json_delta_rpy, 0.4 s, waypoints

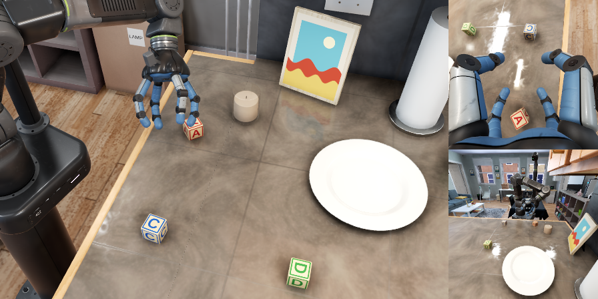R 397 207 136, 44 -61 -66, -73 18 -66, 87, tips 0 -52 146, 51 0 147, 0 51 147, -51 0 147. Camera 868 -344 824, -35 58 -74, 86 52 0

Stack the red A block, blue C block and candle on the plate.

{"arm": {"position": {"x": -29.0, "y": 107.5, "z": -33.9}, "rotation": {"roll": -18.4, "pitch": 2.7, "yaw": 22.6}, "thumb": {"thumb_x": 0.0, "thumb_y": -0.2, "thumb_z": 0.0}, "index": {"index_x": 0.4, "index_y": 0.0, "index_z": 0.0}, "middle": {"middle_x": 0.0, "middle_y": 0.4, "middle_z": 0.0}, "ring": {"ring_x": -0.4, "ring_y": 0.0, "ring_z": 0.0}}}
